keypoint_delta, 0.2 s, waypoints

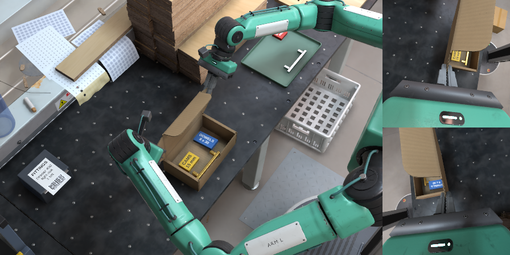R 27 1284 967, -33 83 -44, -79 2 61, 2. L -125 1287 753, 31 84 45, 84 -2 -54, 2. Base. Camera 2308, -2 84 54, 100 2 0

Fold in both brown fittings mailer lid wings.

R526499471458500534475500537 L535499486452501527454501510 B500501500
